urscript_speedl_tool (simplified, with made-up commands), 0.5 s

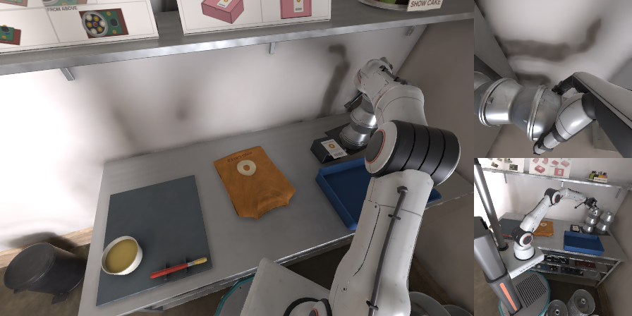R 629 451 761, 85 52 11, -9 -7 99, 136, tips 21 -13 176, 33 144 178, 8 147 178, -14 57 92, -30 55 84. Base. Head 26 50. Camera 1646, 0 77 64, 100 0 0

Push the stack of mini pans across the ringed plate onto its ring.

speedl(in_tool([-0.057, 0.004, -0.101, 0.00, 0.00, 0.00]), a=5)
rq_move(0)
set_thumb([0.000, 0.000, 0.000])
set_index([0.000, 0.000, 0.000])
set_middle([0.000, 0.000, 0.000])
set_ring([0.000, 0.000, 0.002])
set_little([0.001, 0.000, 0.002])
set_base([0.000, 0.000, 0.000])
set_head([0.00, 0.00])
